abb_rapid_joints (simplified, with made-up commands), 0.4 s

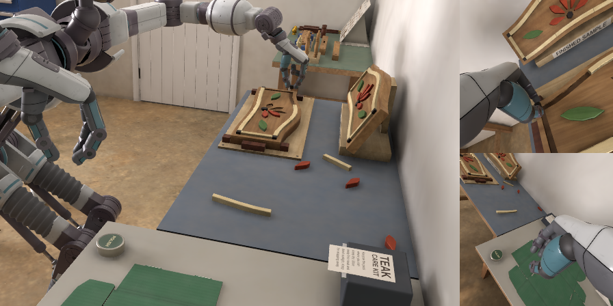R joints 146 113 -70 112 110 -92 -16, 400 -639 274, -1 0 -100, 94 35 0, 19, tips 21 39 153, 33 78 155, 9 78 155. L joints 130 77 -91 102 77 -59 26, 772 482 72, -1 0 -100, -100 6 1, 1, tips 22 -43 153, 24 -72 155, 9 -55 83. Torso joints 276. Camera 721 -1272 609, -9 89 -44, 99 13 6
T_ROB_R: MoveAbsJ [145.6,112.5,-70.4,111.5,109.7,-92.4,-15.8], v10, fine, tool0;
T_ROB_R: g_MoveTo 18.5;
T_ROB_R: Set_thumb [21.1,38.8,152.8];
T_ROB_R: Set_index [33.5,77.7,154.8];
T_ROB_R: Set_middle [9.4,77.7,154.8];
T_ROB_L: MoveAbsJ [130.4,76.6,-90.8,102.1,76.6,-59.1,26.0], v10, fine, tool0;
T_ROB_L: g_MoveTo 0.6;
T_ROB_L: Set_thumb [22.1,-42.6,153.5];
T_ROB_L: Set_index [24.4,-72.5,154.9];
T_ROB_L: Set_middle [8.8,-54.7,82.6];
Set_torso [275.6];

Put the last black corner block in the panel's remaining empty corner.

T_ROB_R: g_MoveTo 18.7;
T_ROB_R: Set_thumb [20.9,38.6,152.8];
T_ROB_R: Set_index [33.5,77.4,154.0];
T_ROB_R: Set_middle [9.4,77.5,154.3];
T_ROB_L: MoveAbsJ [130.2,76.6,-90.8,102.3,75.7,-58.9,26.8], v10, fine, tool0;
T_ROB_L: g_MoveTo 0.0;
T_ROB_L: Set_thumb [23.3,-47.7,152.3];
T_ROB_L: Set_index [25.1,-67.3,153.4];
T_ROB_L: Set_middle [8.8,-54.7,82.5];
